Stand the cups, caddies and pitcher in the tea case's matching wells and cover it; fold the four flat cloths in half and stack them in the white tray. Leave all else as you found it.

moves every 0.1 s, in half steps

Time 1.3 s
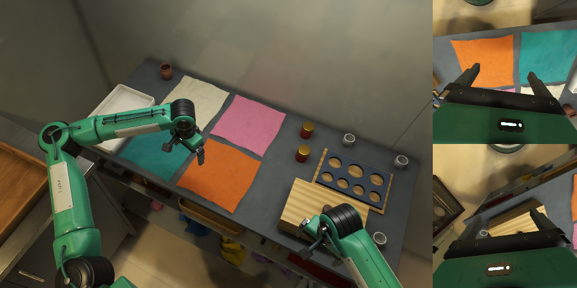C557 R570734313500600499428500569110e602689226 L474740397499600500428499569110e384697381

R501498497 L501498497
B503500502
B511499508
R500500500 B522498515
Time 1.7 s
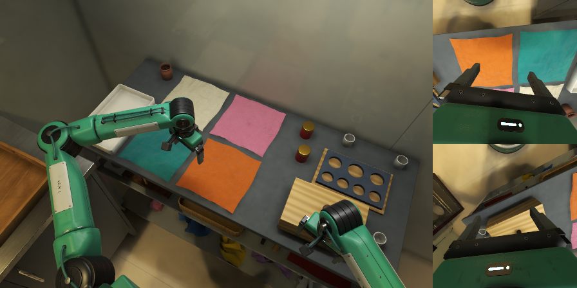C557 R571733316500600500427500568110e604689229 L473739399499600500426499568110e384697382

B532497522
B541497527
B547497532
B551497535
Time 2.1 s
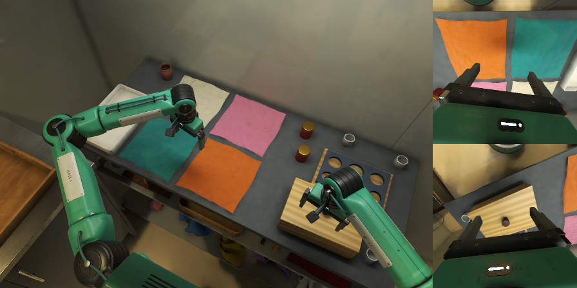C557 R577734340500600499421500561110e616689253 L473740414499600500421499561110e385697388

B553497536
B552497536
B550497534
B544497531
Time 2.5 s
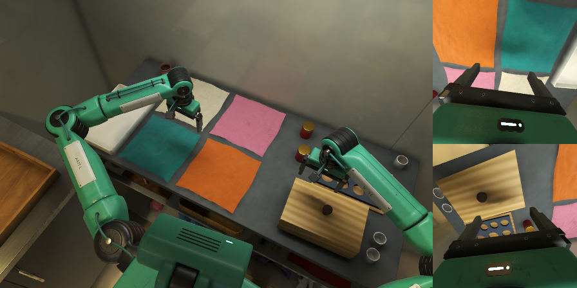C557 R581734369500600499415500552110e629689287 L469740432499600500415499552110e384697395

B537498526
B528498520
B519498513
hold
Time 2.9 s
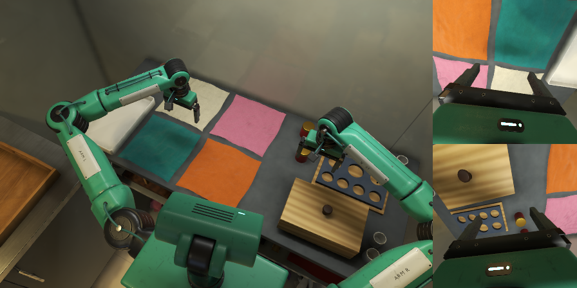C557 R582734384500600499412500548110e635689307 L466740440499600500412500547110e384697400

hold
hold
hold
hold
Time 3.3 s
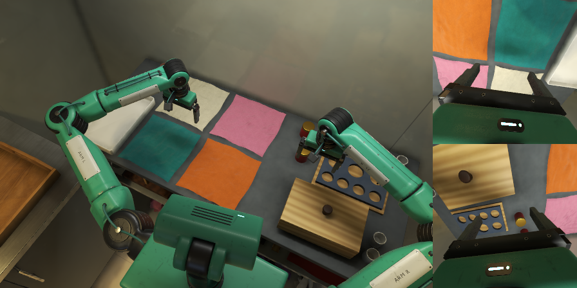C557 R581734383500600499412500548110e635689308 L466739439499600500412499547110e384697400

hold
hold
hold
hold
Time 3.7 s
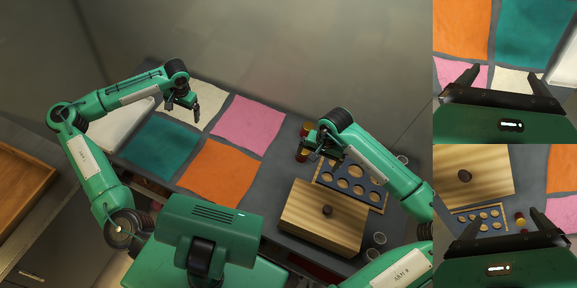C557 R582734383500600499412500548110e635689308 L466740439499600500412499547110e384697400

hold
R508502505502500499500
R517504513503500498493
R531510525505500497500
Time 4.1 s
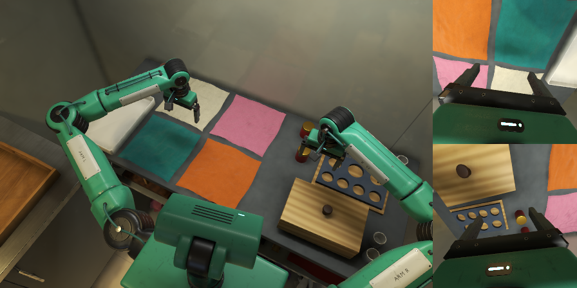C557 R584735386501600501412500548103e635690308 L466740439499600500412499547110e384697400

R545514536508500498492
R554518544510500497500
R560520550510500494494
R561520552510500494500
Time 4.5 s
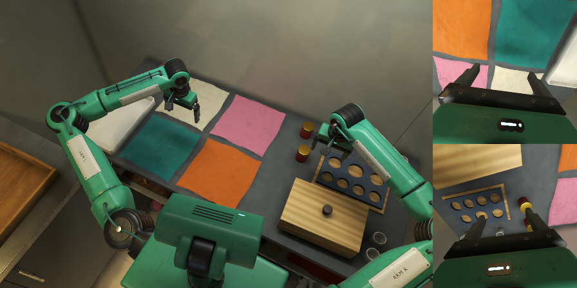C557 R597739397504600507412500548091e636693309 L466740439499600500412499547110e384697400

R561518552510500494494
R561518552512500493500
R561518552513500495494e494508513
R561520552511500496500
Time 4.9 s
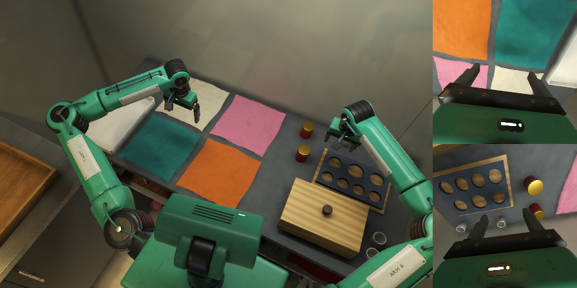C557 R610744409508598515412500548079e635696311 L466740439499600500412499547110e384697400

R561518552510500494493
R561518552512500493500
R561518552512500493494
R558526554513500495500
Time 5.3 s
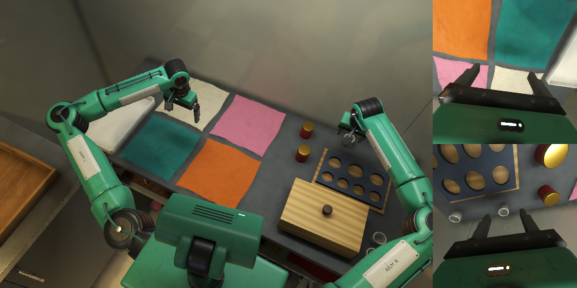C557 R624749421513597523412500548066e633699315 L466740439499600500412499547110e384697400

R555534553513500495500
R546544550
R534554545
R524556537
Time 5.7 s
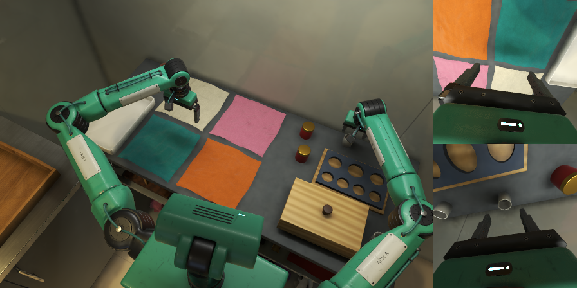C557 R633760431514595527412500548066e628705322 L466740439499600500412499547110e384697400

R516550527
R510536517
R505520509
R502508503
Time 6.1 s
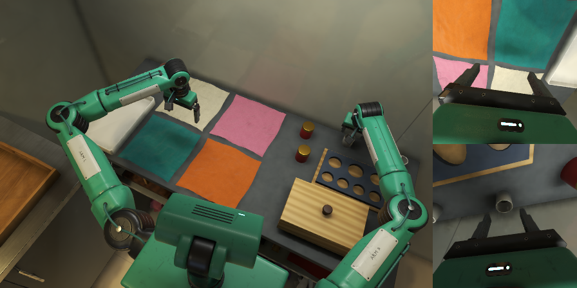C557 R635767435514595527412500548066e625710327 L466740439499600500412499547110e384697400

hold
R501498497
hold
hold
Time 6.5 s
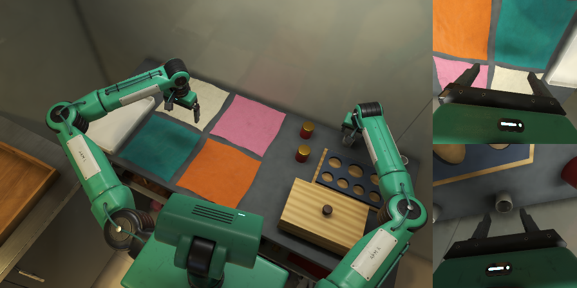C557 R636767436514595527412500548066e624710327 L466740439499600500412499547110e384697400

hold
R500496496
hold
R500496496
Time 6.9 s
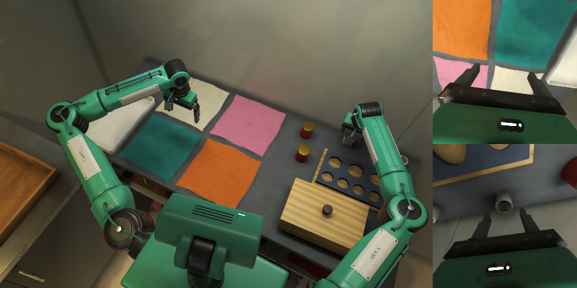C557 R635767435514595527412500548066e625710327 L466740439499600500412499547110e384697400

hold
hold
hold
R501504497
